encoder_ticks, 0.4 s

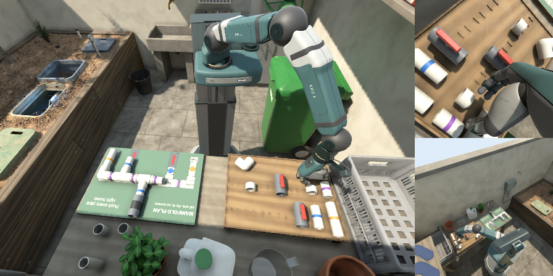R joints -34 59 77 44 133, 561 362 1036, 9 60 -80, -11 -79 -60, 46, tips 14 16 125, 24 77 125, 7 77 125. Torso joints 877. Base. Camera 877 -55 1732, -61 0 -79, 2 100 -2
1656,2725,2921,2546,3557,46,14,16,125,24,77,125,7,77,125,877,0,0,2048

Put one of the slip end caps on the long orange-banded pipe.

1664,2792,2870,2528,3550,46,15,16,125,24,77,125,7,77,125,877,0,0,2048
